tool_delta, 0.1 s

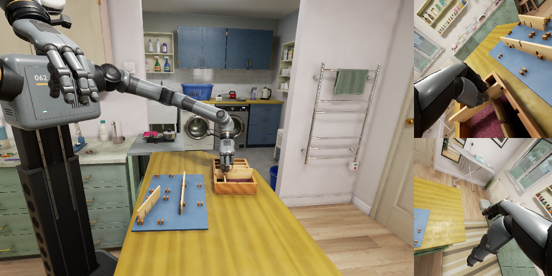R -273 44 423, 0 100 0, 87 0 -49, 96, tips 17 -13 122, 29 106 123, 6 107 125, -18 107 121. L 89 416 869, 6 99 -11, 3 11 99, 0, tips 16 -38 123, 24 -55 125, 6 -54 124, -13 -42 57. Base. Camera 1363, 1 30 96, 100 -2 0

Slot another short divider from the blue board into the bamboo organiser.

R500501500t500500500 L502500504500500500500t505470485i499517492m500514492r500500500 B500500500
